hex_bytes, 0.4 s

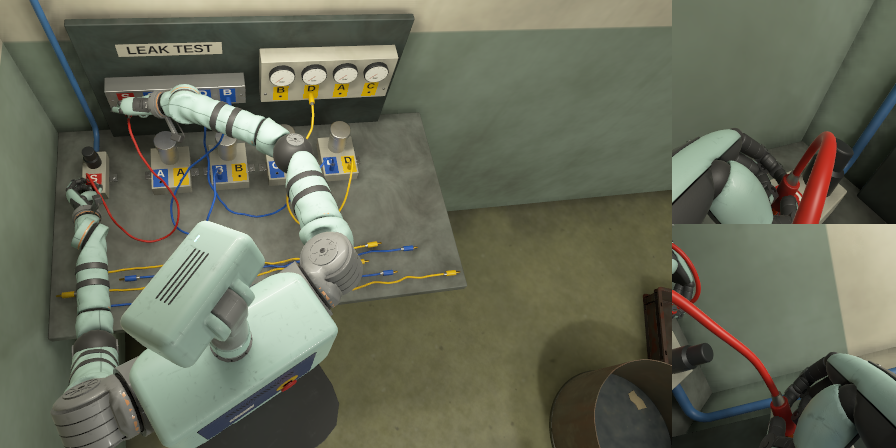R -372 1135 797, -42 81 41, -91 -38 -18, 0, tips 15 27 90, 15 49 91, 5 29 65. L -472 1279 670, 26 39 88, 97 -7 -25, 0, tips 12 -27 90, 16 -47 93, 5 -28 69. Base. Camera 1340, 13 90 41, 99 -14 0

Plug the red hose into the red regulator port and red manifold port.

7D58098257FF7E985BFFF8008008008008008008008008007DF7F880D80D82179CFFF800800800800800800800800800800800800
